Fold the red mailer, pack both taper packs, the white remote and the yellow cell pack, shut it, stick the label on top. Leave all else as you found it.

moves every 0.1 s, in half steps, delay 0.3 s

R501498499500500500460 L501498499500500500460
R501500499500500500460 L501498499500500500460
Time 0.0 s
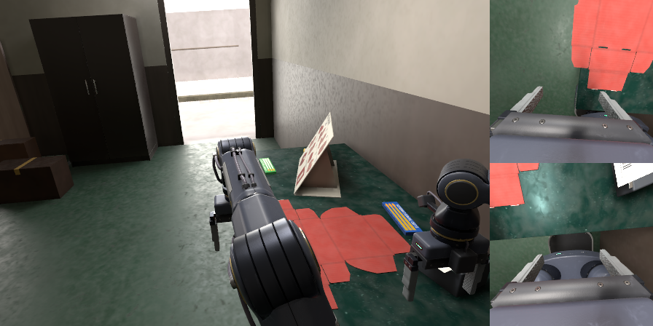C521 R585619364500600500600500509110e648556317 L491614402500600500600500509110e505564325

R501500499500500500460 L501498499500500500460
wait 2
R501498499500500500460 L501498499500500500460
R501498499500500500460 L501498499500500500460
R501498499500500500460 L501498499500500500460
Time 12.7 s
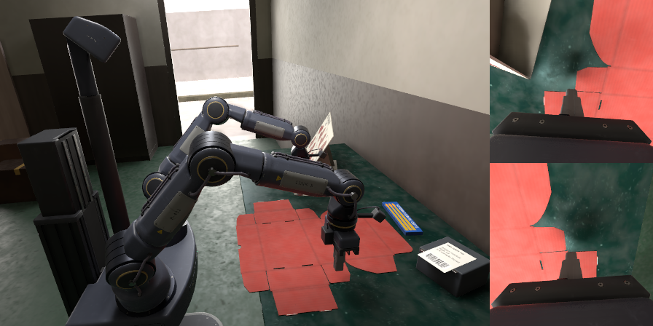C521 R552641409499600500509500400000e478555398 L544642514500600500509500400000e469557522

hold
hold
R499498501
L499498501
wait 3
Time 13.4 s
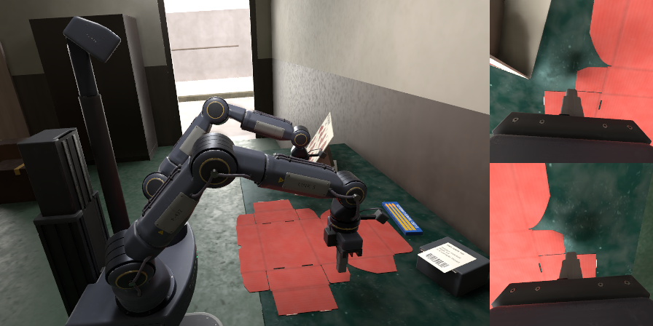C521 R553641409500600500509500400000e479556398 L544642514500600500509500400000e469557522

R499526501 L499526501
R499552501 L497552503
R497566500 L497566503
R499554499499500499500 L496556501
R497540500 L497538500
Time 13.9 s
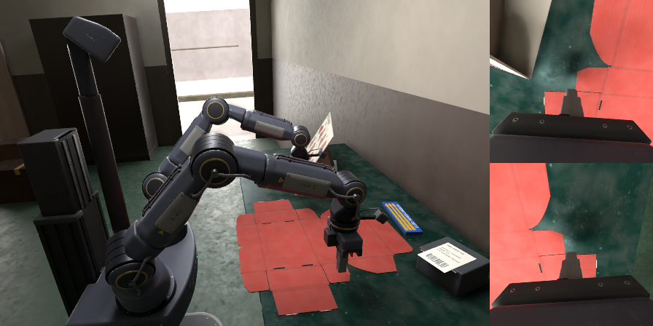C521 R553643409500600500509500400000e480557398 L544643515500600500509500400000e470557522

R497526500 L497524500
R499518499 L497516500
R499514499 L497514500
L497512500
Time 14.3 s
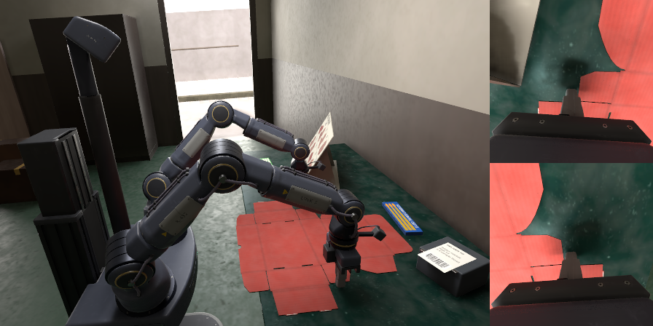C521 R553655409500600499509499400000e483560399 L543655515500600500509500400000e473561522

R500512500
hold
hold
R499504501 L499506499
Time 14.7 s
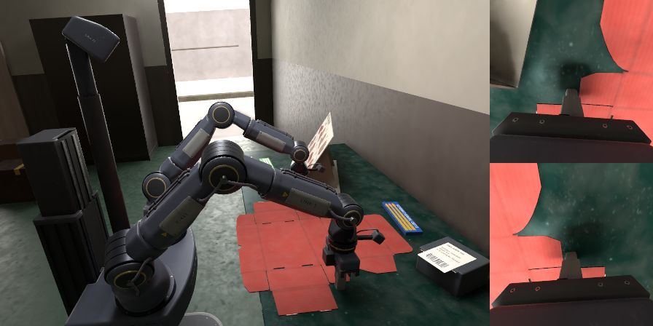C521 R553656409500600500509500400000e484561399 L543656515501600500509500400000e474561522

R499500504 L500500494
R497498514 L500498486
R498498523 L501498476500500500500
R497498520 L498498482
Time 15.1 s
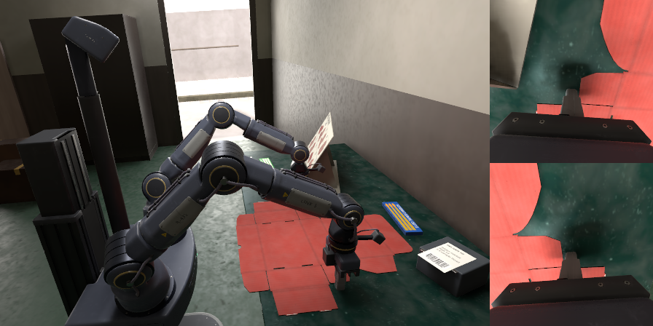C521 R553656409500600500509500400000e484561399 L543656515500600500509500400000e474562522

R497496511 L498496487
R497486511 L498486487
R496472513 L500472486
R496458518 L500458480
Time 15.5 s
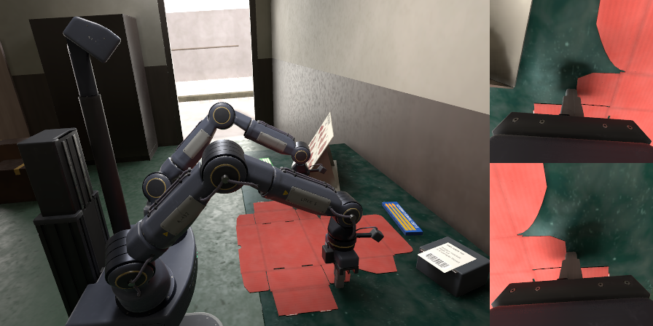C521 R553656411500600498509498400000e484561400 L544656513500600501509501400000e474561521

R495452526 L502452475
R495454531 L501454467
R495460531 L502460466
R497480509 L500480489
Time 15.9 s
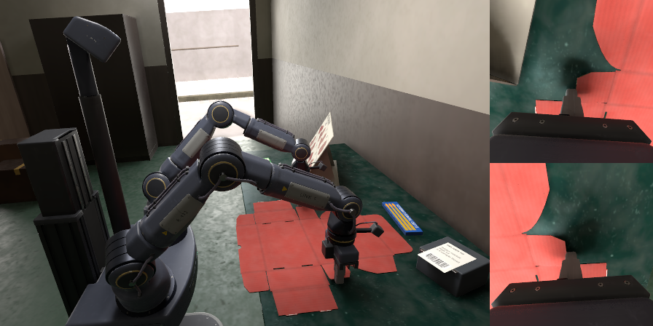C521 R553652411500600498508498400000e483559400 L544652513500600502509502400000e473560520

R500502483 L496502516
R502528466 L495528531
R502542469 L495542531
R500550483 L496548516
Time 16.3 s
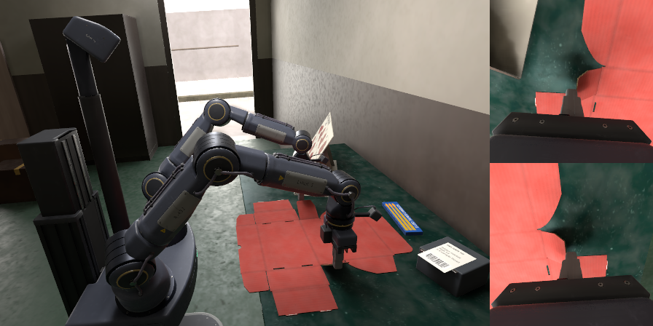C521 R552644415500600499509499400000e480557401 L544644509500600501509501400000e471558519

R499544496 L497544506
R497526500 L499526499
hold
L500498500
